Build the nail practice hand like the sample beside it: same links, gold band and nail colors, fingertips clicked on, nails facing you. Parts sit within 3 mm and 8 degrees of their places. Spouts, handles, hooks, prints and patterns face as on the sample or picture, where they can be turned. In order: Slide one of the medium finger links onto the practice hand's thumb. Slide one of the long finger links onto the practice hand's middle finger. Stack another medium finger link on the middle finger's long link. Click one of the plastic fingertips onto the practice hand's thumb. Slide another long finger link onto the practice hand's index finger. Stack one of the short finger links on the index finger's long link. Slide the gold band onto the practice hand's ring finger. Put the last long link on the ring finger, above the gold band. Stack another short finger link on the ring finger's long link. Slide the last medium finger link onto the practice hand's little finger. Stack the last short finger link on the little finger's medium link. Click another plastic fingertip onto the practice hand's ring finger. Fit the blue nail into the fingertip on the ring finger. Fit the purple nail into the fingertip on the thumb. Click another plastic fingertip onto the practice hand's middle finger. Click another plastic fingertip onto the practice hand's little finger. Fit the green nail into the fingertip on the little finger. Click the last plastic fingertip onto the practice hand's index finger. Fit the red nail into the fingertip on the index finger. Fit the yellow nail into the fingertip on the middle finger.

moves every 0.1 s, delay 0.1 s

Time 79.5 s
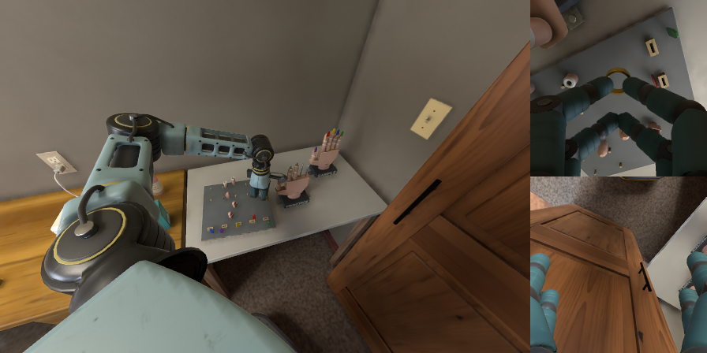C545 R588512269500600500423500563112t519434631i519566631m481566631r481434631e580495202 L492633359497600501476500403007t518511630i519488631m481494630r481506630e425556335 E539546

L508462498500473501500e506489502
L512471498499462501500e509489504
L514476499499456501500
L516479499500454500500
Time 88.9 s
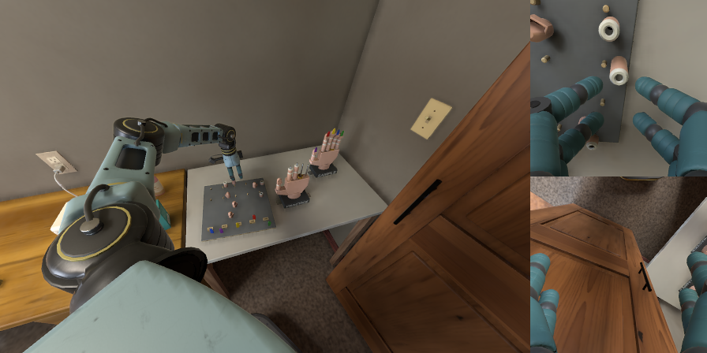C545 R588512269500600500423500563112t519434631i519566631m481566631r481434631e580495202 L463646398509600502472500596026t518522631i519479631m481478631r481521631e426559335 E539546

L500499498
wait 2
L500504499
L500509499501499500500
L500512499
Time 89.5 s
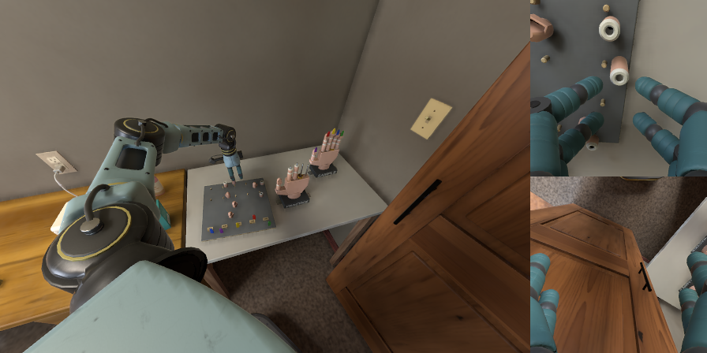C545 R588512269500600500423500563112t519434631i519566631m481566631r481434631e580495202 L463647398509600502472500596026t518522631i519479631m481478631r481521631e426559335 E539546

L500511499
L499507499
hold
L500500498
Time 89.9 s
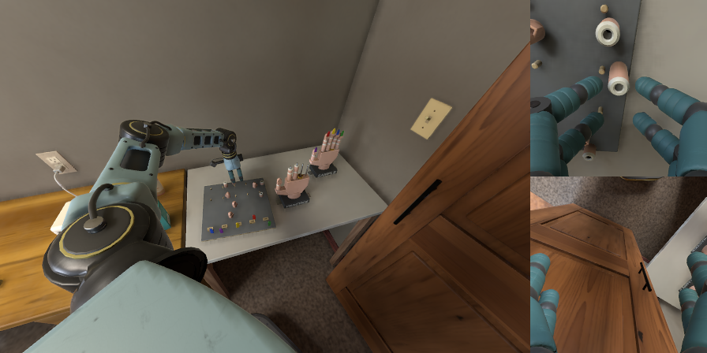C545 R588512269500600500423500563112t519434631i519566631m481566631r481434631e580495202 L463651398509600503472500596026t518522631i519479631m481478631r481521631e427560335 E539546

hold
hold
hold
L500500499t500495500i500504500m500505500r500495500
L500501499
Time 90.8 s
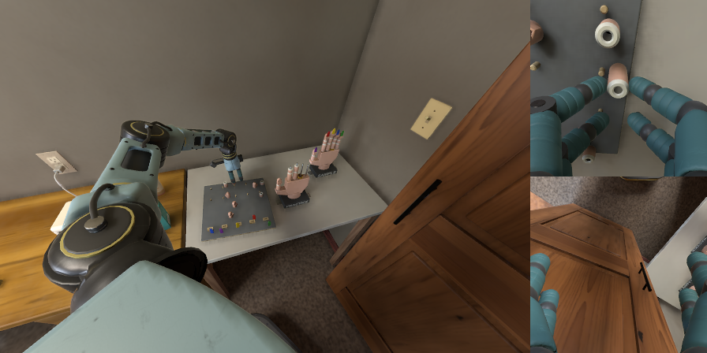C545 R588512269500600500423500563112t519434631i519566631m481566631r481434631e580495202 L463651398509600503472500596016t518515631i519483631m481484631r481516631e427561335 E539546

Lt500496498i500506498m500506498r500494498
Lt500492496i500513495m500511495r500488495
L500493498t500490495i500516493m500514493r500485493
L501486498m500511495
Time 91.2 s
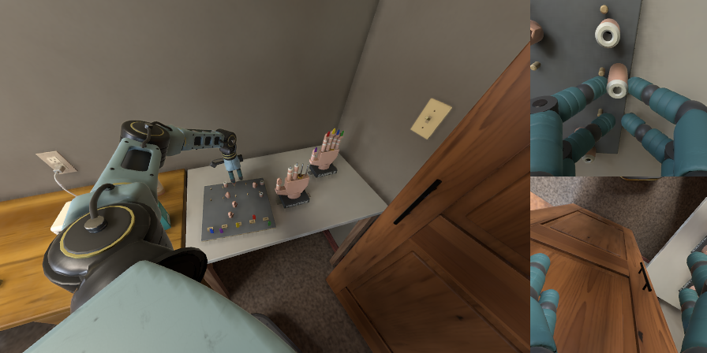C545 R588512269500600500423500563112t519434631i519566631m481566631r481434631e580495202 L463651398509600503472500596012t518513630i519485631m481492629r481508629e427561335 E539546

L504477497t500491497i500516494
L510469496m500507497r500493497
L523463493
L535459489
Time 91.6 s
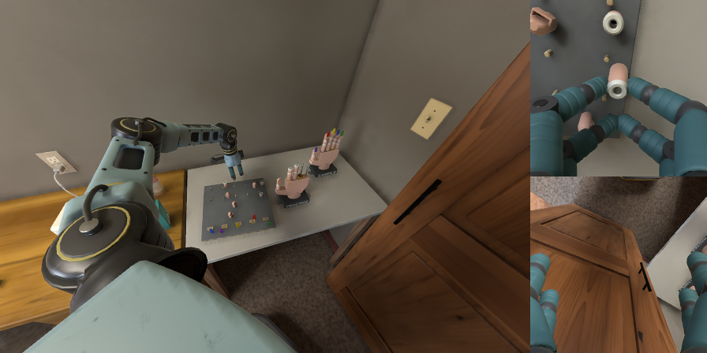C545 R588512269500600500423500563112t519434631i519566631m481566631r481434631e580495202 L465643397509600503472499596012t518513630i519485631m481494627r481506627e425558334 E539546

L543458487
L548458485
L550459485
L550460484500501500500
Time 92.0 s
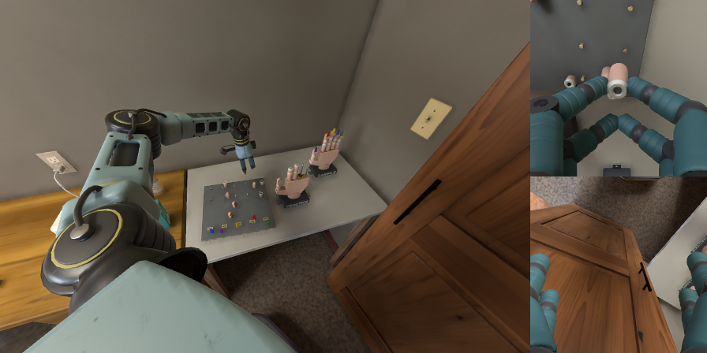C545 R588512269500600500423500563112t519434631i519566631m481566631r481434631e580495202 L480629393508600503472499596012t518513630i519485631m481494628r481506628e426554335 E539546

L550460484
L550460484e528485509
L551460484e531483508
L551460484
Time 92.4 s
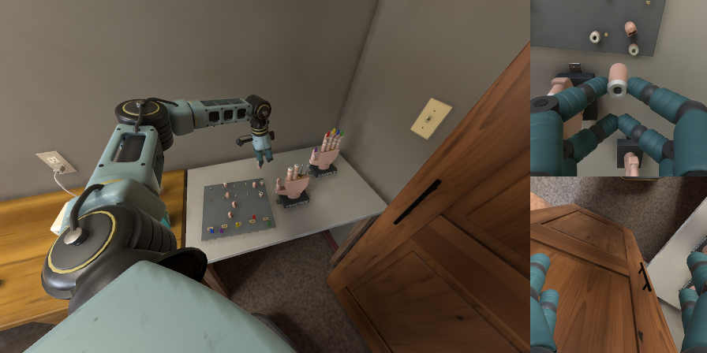C545 R588512269500600500423500563112t519434631i519566631m481566631r481434631e580495202 L498615388508600504472499596012t518513630i519485631m481494628r481506628e433550338 E539546

L550460484
L550460484
L550460485
L550463485
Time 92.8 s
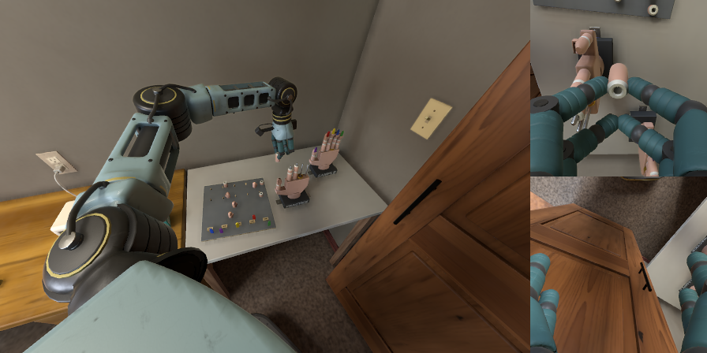C545 R588512269500600500423500563112t519434631i519566631m481566631r481434631e580495202 L515602383508600504472499596012t518513630i519485631m481494628r481506628e444544340 E539546

L548471485
L544480486
L534492489
L523501492
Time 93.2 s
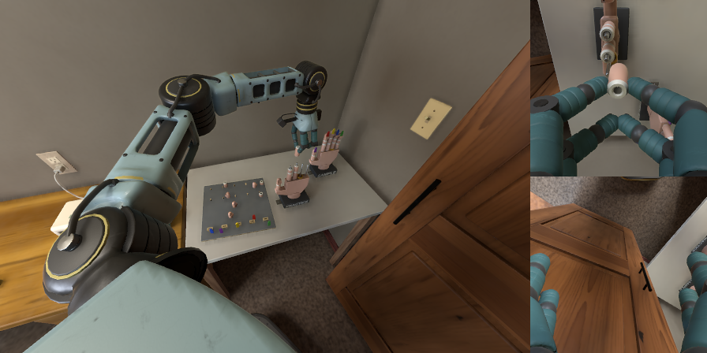C545 R588512269500600500423500563112t519434631i519566631m481566631r481434631e580495202 L531592378508600503472499596012t518513630i519485631m481494628r481506628e458540339 E539546

L512504495
hold
hold
hold
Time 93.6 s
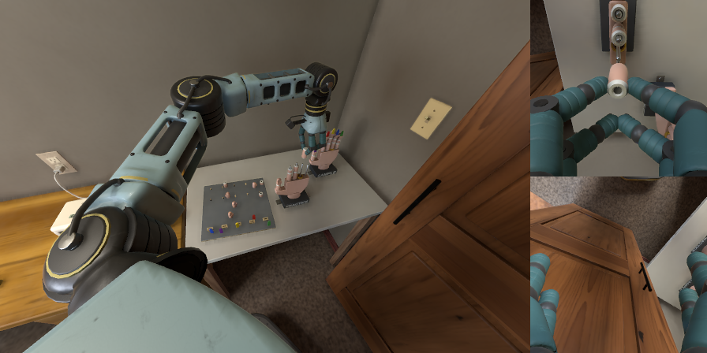C545 R588512269500600500423500563112t519434631i519566631m481566631r481434631e580495202 L536593377508600503472499596012t518513630i519485631m481494628r481506628e464540339 E539546

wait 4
Li500516493
hold
L499500499
hold
hold
L498506499499500499500
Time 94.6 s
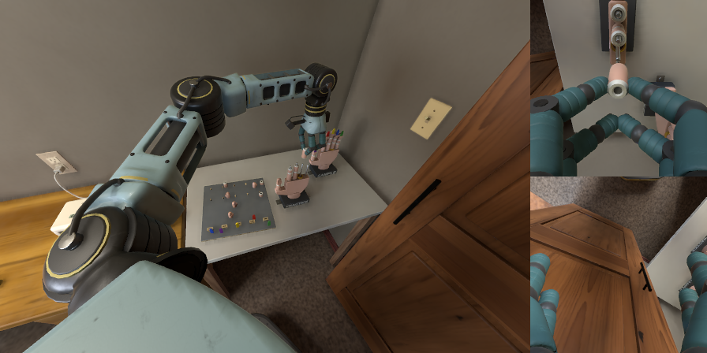C545 R588512269500600500423500563112t519434631i519566631m481566631r481434631e580495202 L536593377508600503472499596012t518513630i519485631m481494628r481506628e463540339 E539546

L498513499498500499500
L498518499497500498500
L499518500
L499518500
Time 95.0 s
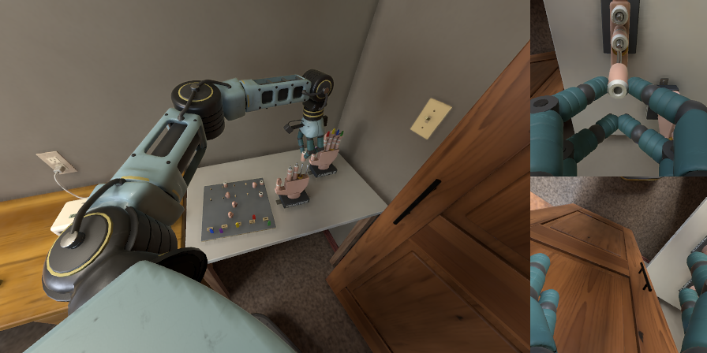C545 R588512269500600500423500563112t519434631i519566631m481566631r481434631e580495202 L536598377510600501472502596012t518513630i519485631m481494628r481506628e463542339 E539546

L499518499
L499523498
L499529498
L499533499
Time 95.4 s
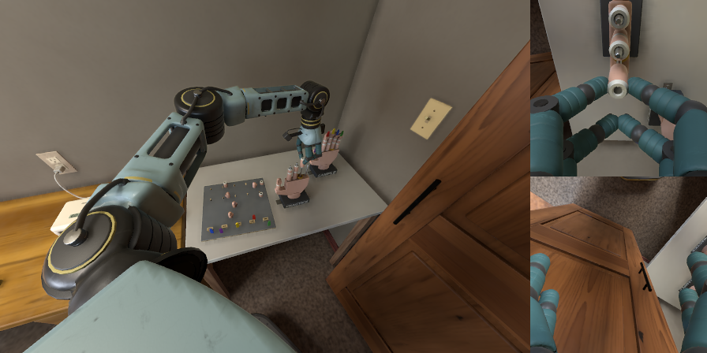C545 R588512269500600500423500563112t519434631i519566631m481566631r481434631e580495202 L536605377510599500472502596012t518513630i519485631m481494628r481506628e462545340 E539546

L499534499e506511501
L499529499
L499522499
L499512499
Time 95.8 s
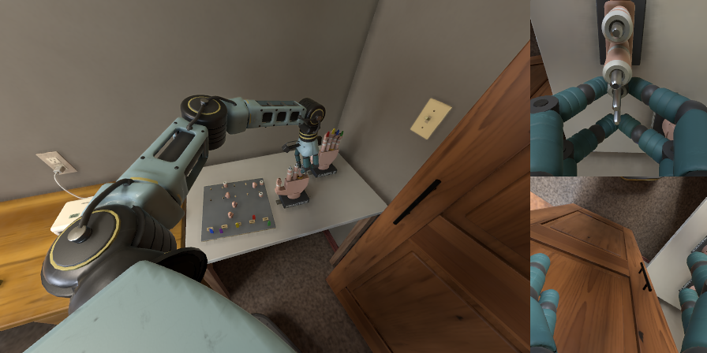C545 R588512269500600500423500563112t519434631i519566631m481566631r481434631e580495202 L535617377510599500472503596012t518513630i519485630m481494628r481506628e463549340 E539546

hold
L499501499
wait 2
L499499499t500496499i500508497m500504499r500496499
L499498499t500500501i500499500m500501500r500501500
Lt500502500i500498500m500498500r500502500
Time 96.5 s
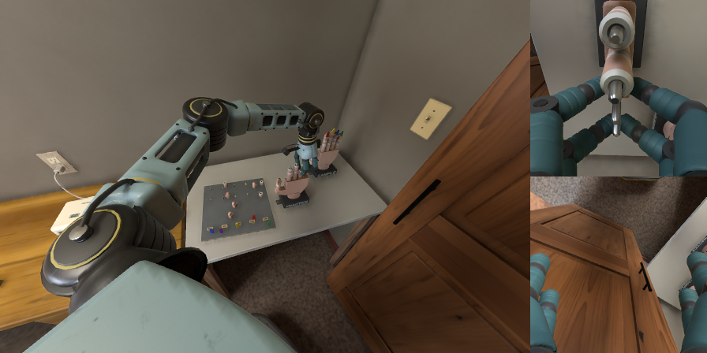C545 R588512269499600500423500563112t519434631i519566631m481566631r481434631e580495202 L536619377510599500472502596012t518514631i519485631m481494628r481506628e464550340 E539546

L499498499t500504500i500496500m500496500r500504500
L499493499t500506499i500494500m500491501r500508501
L499484499t500506500m500490502r500510502
L500471498i500497500m500490502r500510502
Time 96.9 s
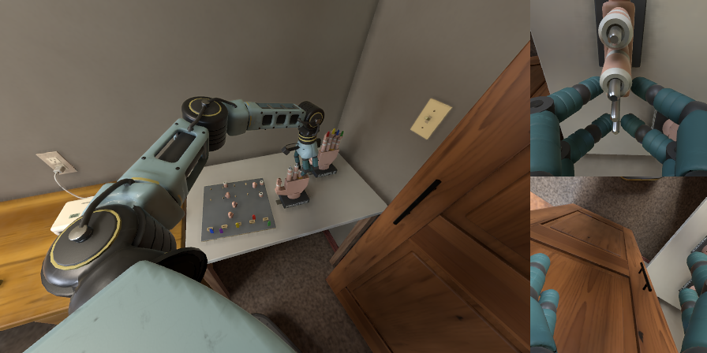C545 R588512269500600500423500563112t519434631i519566631m481566631r481434631e580495202 L535618377510599501472502596022t518519631i519480631m481488628r481511629e463550340 E539546

L500459498m500493502r500507502
L499455499r500505501
L496458501m500497501r500503501
L489468504500500499500
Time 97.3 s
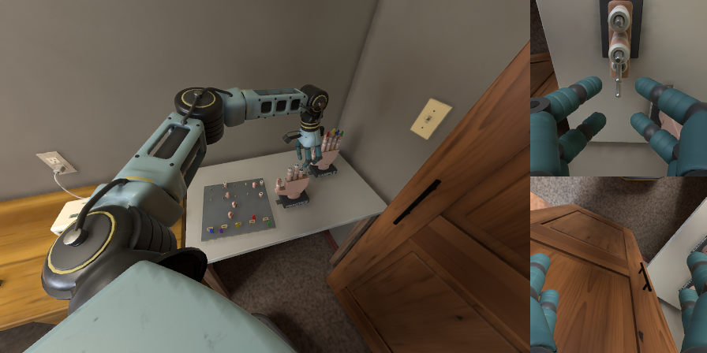C545 R588512269500600500423500563112t519434631i519566631m481566631r481434631e580495202 L535605377510599501472502596027t518521631i519478631m481480631r481520631e462545340 E539546

L480479508501500497500
L471493513502500495500
L463507516502500494500
L460522518502500492500
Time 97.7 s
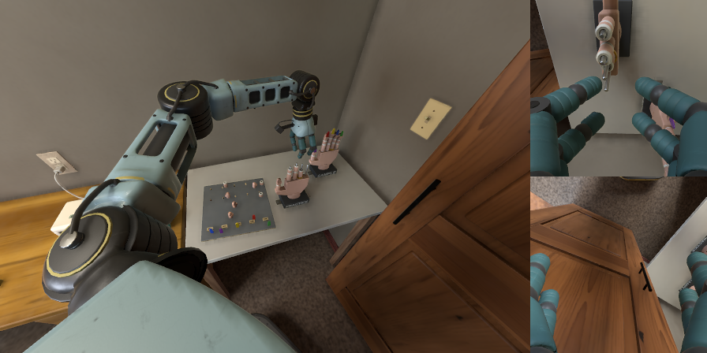C545 R588512269499600500423500563112t519434631i519566631m481566631r481434631e580495202 L528598381514599502472502596027t518521631i519478631m481479631r481521631e456543340 E539546

L461535517503500491500
L463545516503500491500
L465550515504500491500
L466552514504500490500
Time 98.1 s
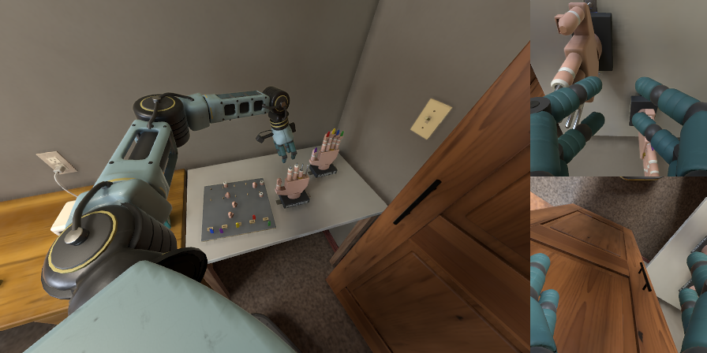C545 R588512269499600500423500563112t519434631i519566631m481566631r481434631e580495202 L516611387525597505473502596027t518521631i519478631m481479631r481521631e442548340 E539546

L467553513504500490500
L467553513504500490500
L468553513504499490500
L470552512504499491500
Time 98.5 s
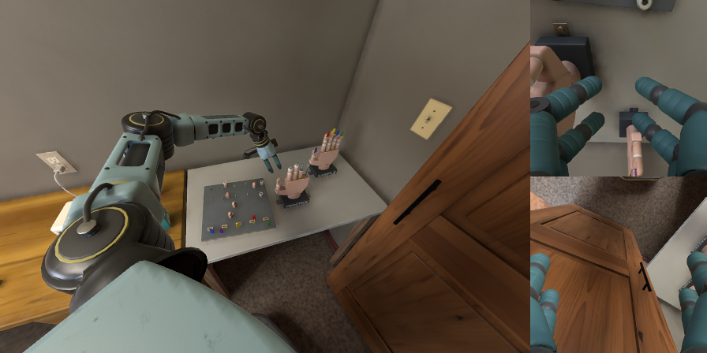C545 R588512269500600500423500563112t519434631i519566631m481566631r481434631e580495202 L505630393536593509473501596027t518521631i519478631m481479631r481521631e432556337 E539546

L474550510504499492500
L481542507503500494500
L488531504e505511500
L495517501
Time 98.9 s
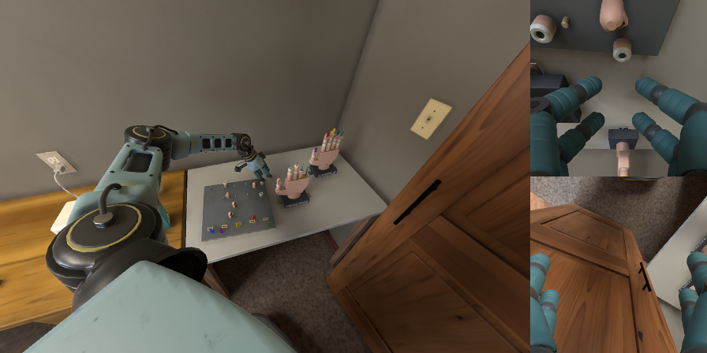C545 R588512269500600500423500563112t519434631i519566631m481566631r481434631e580495202 L497646396545589512473501596027t518521631i519478631m481479631r481521631e428564335 E539546

hold
hold
hold
hold
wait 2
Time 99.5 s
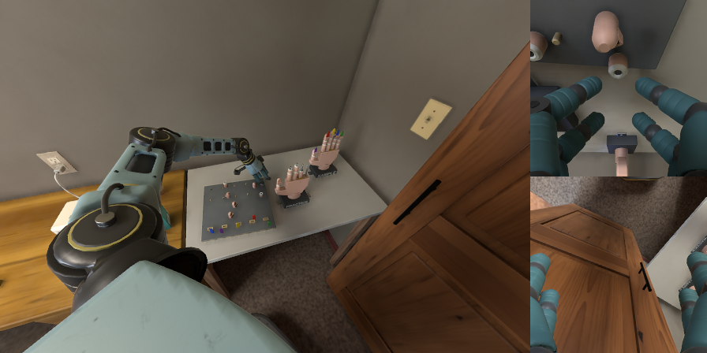C545 R588513269500600500423500563112t519434631i519566631m481566631r481434631e580495202 L496649397545588513473500596027t518521631i519478631m481479631r481521631e430565336 E539546

L501499499
hold
L501499498
hold
hold
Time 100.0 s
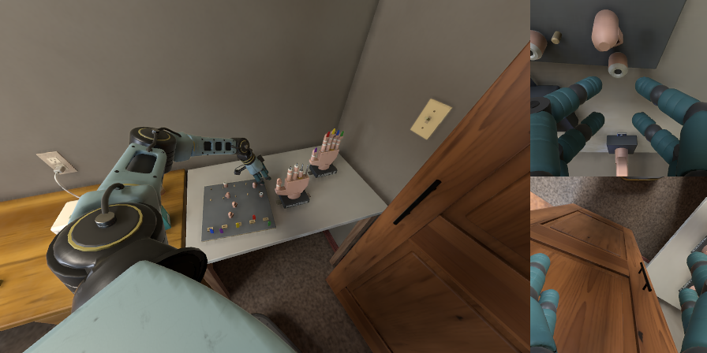C545 R588513269500600500423500563112t519434631i519566631m481566631r481434631e580495202 L496650397545588512473500596027t518521631i519478631m481479631r481521631e430565336 E539546

hold
L500503499
L500508499500499499500
L500511499
L500511499
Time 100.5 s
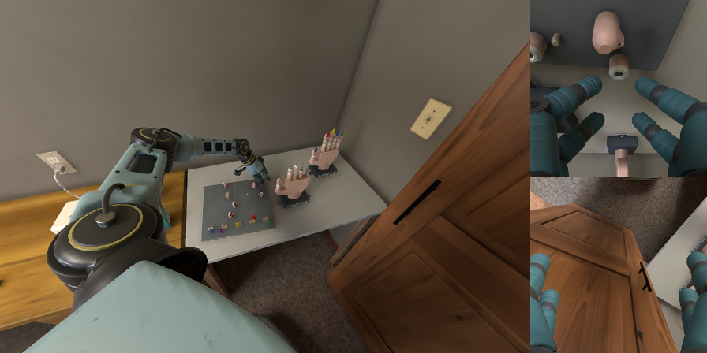C545 R588513269500600500423500563112t519434631i519566631m481566631r481434631e580495202 L496651397545588512473500596027t518521631i519478631m481479631r481521631e430565336 E539546

L500507499501500500500
hold
hold
hold
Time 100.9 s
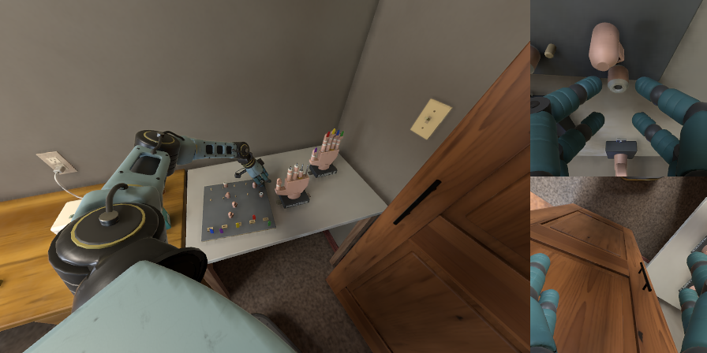C545 R588513269500600500423500563112t519434631i519566631m481566631r481434631e580495202 L496654397546588513472500596027t518521631i519478631m481479631r481521631e431567336 E539546

L500500498t500496500i500504500m500504500r500495500
L500501499
Lt500496500i500504500m500505500r500495500
L501500499t500496500i500504500m500504500r500495500
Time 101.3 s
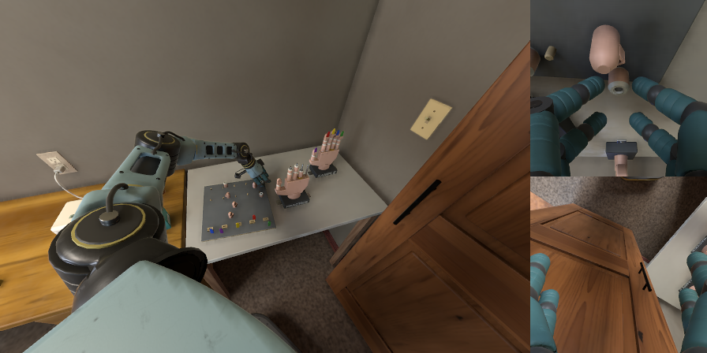C545 R588513269500600500423500563112t519434631i519566631m481566631r481434631e580495202 L496654397546588513472500596021t518518631i519481631m481482631r481517631e431567336 E539546

Lt500496500i500504500m500504500
Lt500496500i500504500
Lt500499499i500503499m500503499r500497499
L500498499t500495498i500509497m500508497r500492497
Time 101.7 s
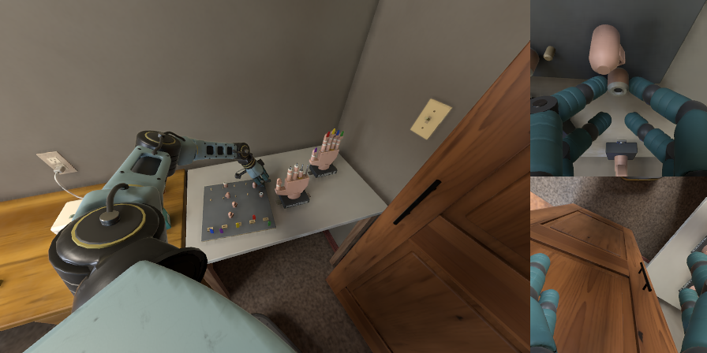C545 R588513269500600500423500563112t519434631i519566631m481566631r481434631e580495202 L496655397546588513472500596015t518515631i519484631m481486631r481513631e431567336 E539546

L500493499t500491496i500515494m500513494r500486494
L500486498i500515494m500513494r500487494
L504473496t500490496i500515494m500510496r500490495
L510461493
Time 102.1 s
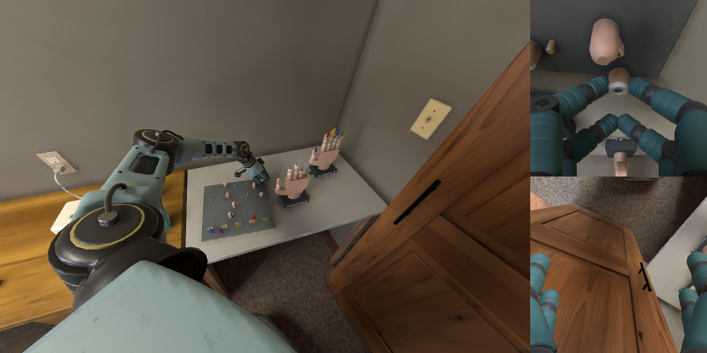C545 R588513269500600500423500563112t519434631i519566631m481566631r481434631e580495202 L496652397546588513472500596012t518514630i519486630m481493628r481505628e431566336 E539546

L518451489
L524446486
L529444484
L531444484
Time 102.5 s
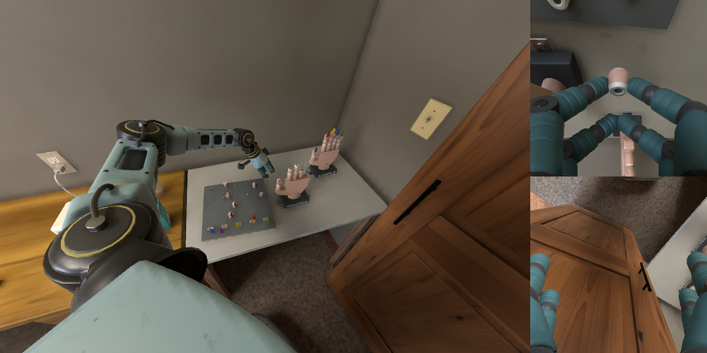C545 R588513269500600500423500563112t519434631i519566631m481566631r481434631e580495202 L503635393545588514472500596012t518514630i519486630m481494628r481505628e427560335 E539546

L531444483
L531444483
L531444483
L532444483e513481504
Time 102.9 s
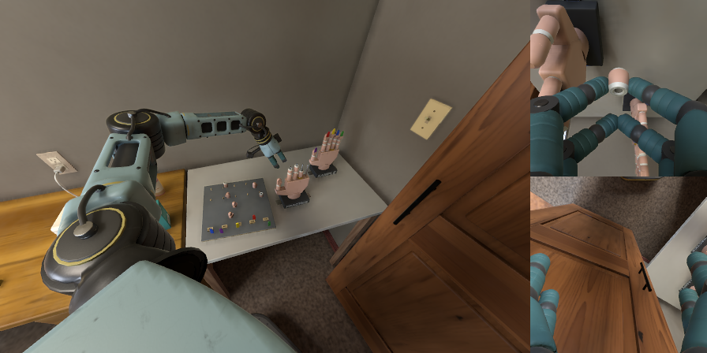C545 R588513269500600500423500563112t519434631i519566631m481566631r481434631e580495202 L513616388545588514472499596012t518514630i519486630m481494628r481505628e427555335 E539546

L533447482
L533452482
L534465481
L533479481
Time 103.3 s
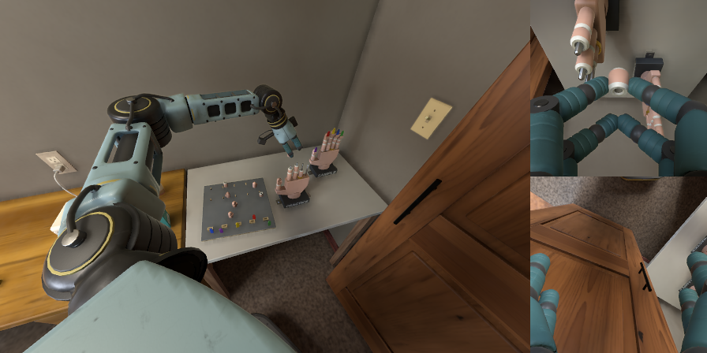C545 R588512269500600500423500563112t519434631i519566631m481566631r481434631e580495202 L524598382545588514472500596012t518514630i519486630m481494628r481505628e431548337 E539546

L529494484
L522504487
L514513492
L507517495
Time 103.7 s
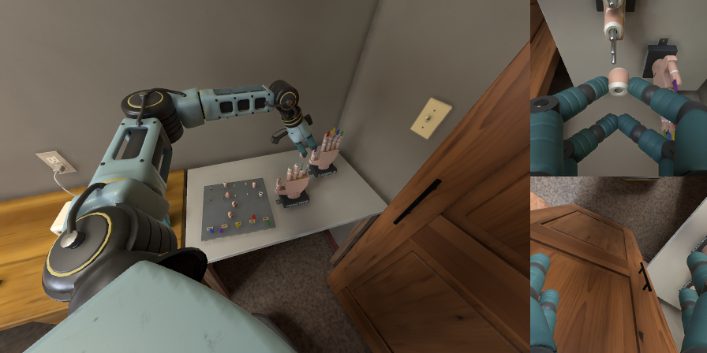C545 R588512269500600500423500563112t519434631i519566631m481566631r481434631e580495202 L534596377545588514472500596012t518514630i519486630m481494628r481505628e438546339 E539546

L502513497
L500507498
hold
hold
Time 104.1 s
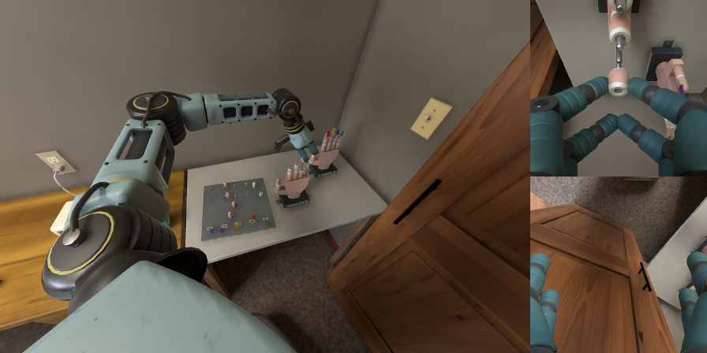C545 R588512269500600500423500563112t519434631i519566631m481566631r481434631e580495202 L535600377545588513472500596012t518514630i519486630m481494628r481505628e440547339 E539546

hold
hold
hold
L499499499
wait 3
L499504500499500499500
L499508500498500499500
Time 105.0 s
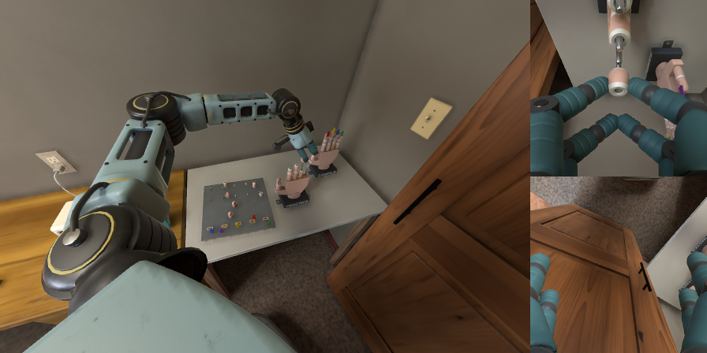C545 R588512269500600500423500563112t519434631i519566631m481566631r481434631e580495202 L535600377545588513472500596012t518514630i519486630m481494628r481505628e439547339 E539546

L499511500498500499500
L499513499
L500517499
L500520499
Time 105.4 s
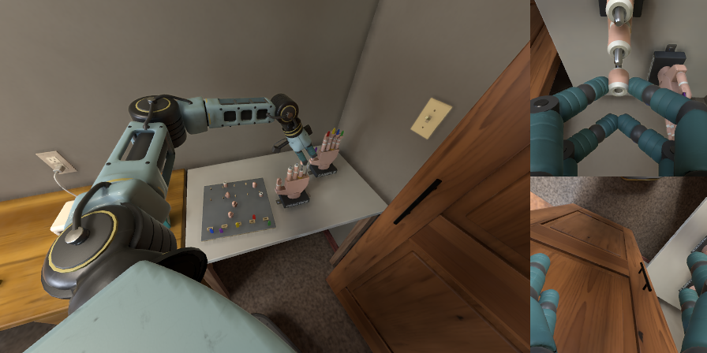C545 R588512269500600500423500563112t519434631i519566631m481566631r481434631e580495202 L535605377546588511472502596012t518514630i519486630m481494628r481505628e439549339 E539546

L500519499
L499516499
L499509498
Lt500491497i500516493
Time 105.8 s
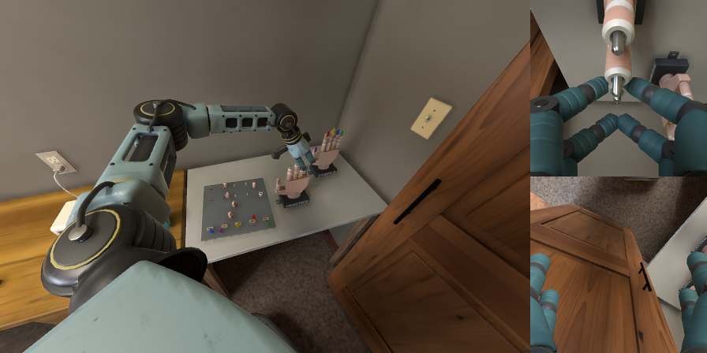C545 R588512269500600500423500563112t519434631i519566631m481566631r481434631e580495202 L535611377546588511472502596012t518514630i519486630m481494628r481505628e440551340 E539546

hold
hold
hold
hold
hold
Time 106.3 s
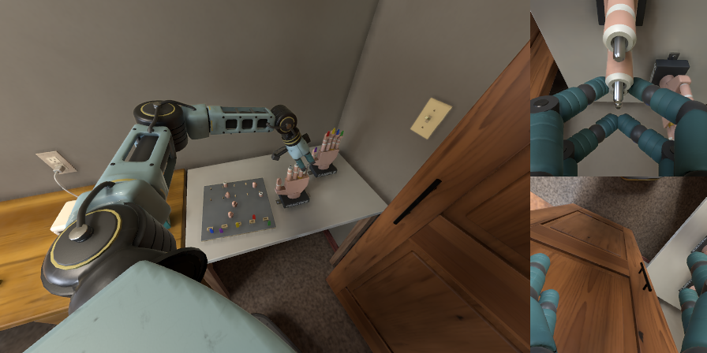C545 R588512269500600500423500563112t519434631i519566631m481566631r481434631e580495202 L535612377546588512472502596012t518514630i519486630m481494628r481505628e440551340 E539546

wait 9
L500499499t500494498i500509496m500505498r500495498
L500498499t500499500i500502500m500501500r500499500
Lt500502500i500498500m500498500r500502500
L500497499t500504500i500496500m500496500r500504500
L500492499t500506500i500494500m500491501r500509501
L500484499t500506500i500494500m500490502r500511502
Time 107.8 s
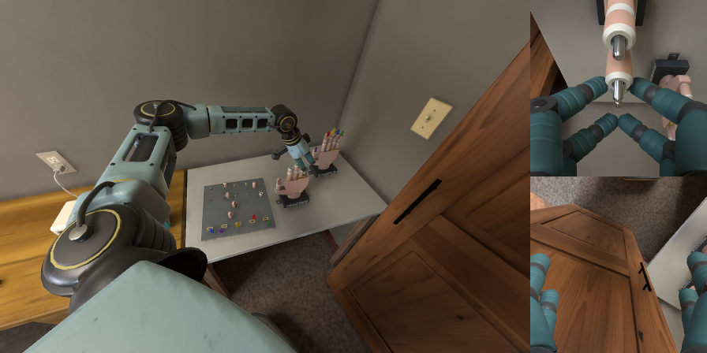C545 R588512269500600500423500563112t519434631i519566631m481566631r481434631e580495202 L535611377546588511472502596016t518516630i519484631m481492628r481508628e440551340 E539546

L499472499t500503500i500497500m500490502r500510502e499488499
L498464499r500507501
L494464500m500495501r500505501
L489471501t500500501
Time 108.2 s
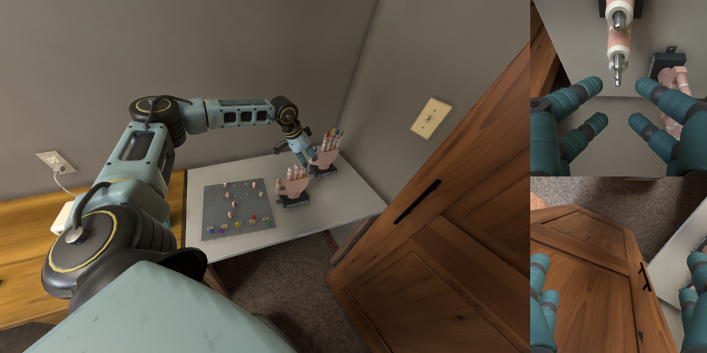C545 R588512269500600500423500563112t519434631i519566631m481566631r481434631e580495202 L535604377546588512472502596026t518521630i519479631m481482630r481518630e439548339 E539546

L479482503499501501500
L470492504
L463502506499500502500
L459511507500500503500
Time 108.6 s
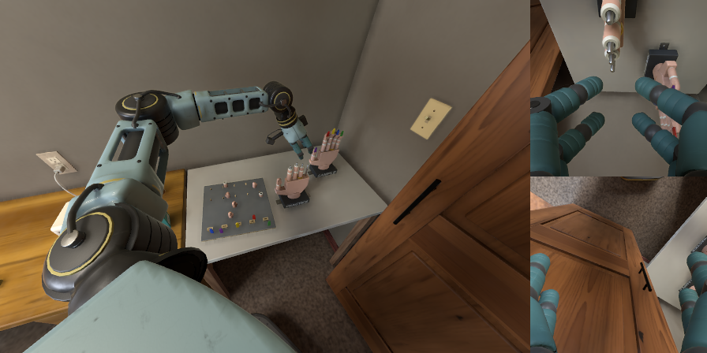C545 R588512269499600500423500563112t519434631i519566631m481566631r481434631e580495202 L529596378546588511473503596026t518521631i519479631m481479631r481521631e434547338 E539546

L455520508500500503500
L452527508500500504500
L450532508499500504500
L448534509499500504500
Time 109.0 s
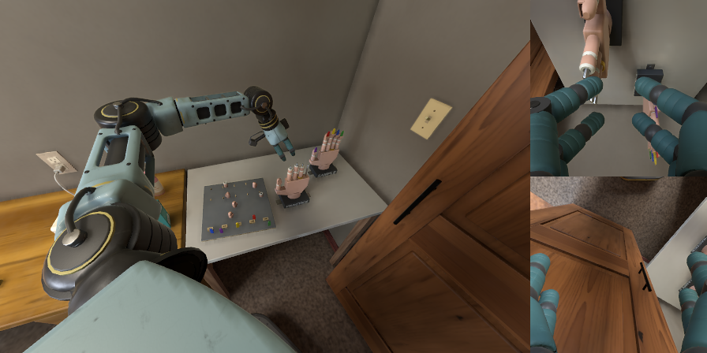C545 R588512269499600500423500563112t519434631i519566631m481566631r481434631e580495202 L514602381543590511472502596026t518521631i519479631m481479631r481521631e425550334 E539546

L447535509499500504500
L446535509500500504500
L447536509500500504500
L447535509500500504500
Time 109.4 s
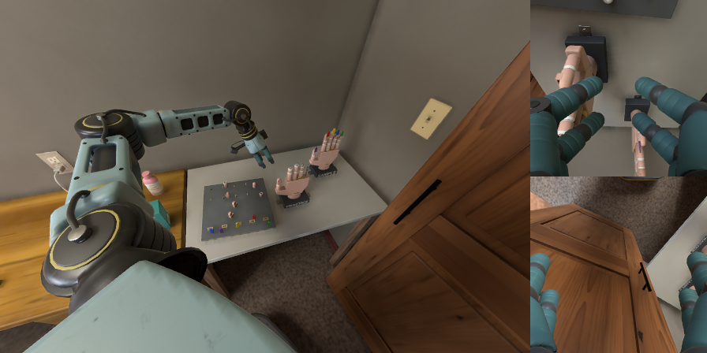C545 R588512269499600500423500563112t519434631i519566631m481566631r481434631e580495202 L495615385539591509473502596026t518521631i519479631m481479631r481521631e416554330 E539546

L447535509500500504500
L447535509500500504500
L446535509499500505500
L447535509499500505500
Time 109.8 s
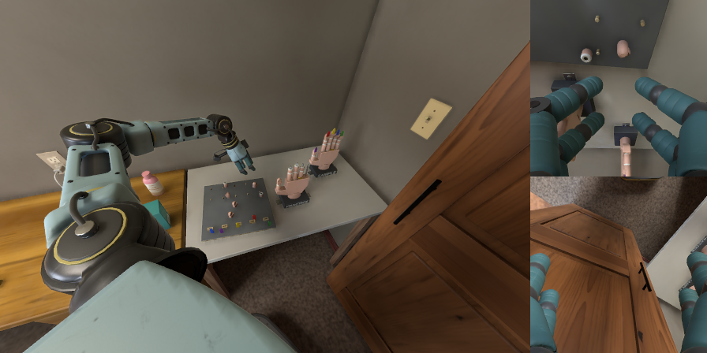C545 R588512269500600500423500563112t519434631i519566631m481566631r481434631e580495202 L477627389536593509473501596026t518521631i519479631m481479631r481521631e411556326 E539546

L450536508500500504500
L456537507500500503500
L468532505
L481525502501499502500
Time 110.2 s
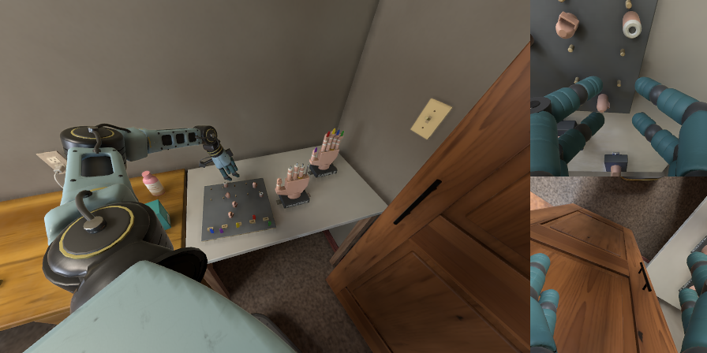C545 R588512269500600500423500563112t519434631i519566631m481566631r481434631e580495202 L459640392532595508473501596026t518521631i519479631m481479631r481521631e410558325 E539546

L491515500
hold
L499501499
L500499499500500500500
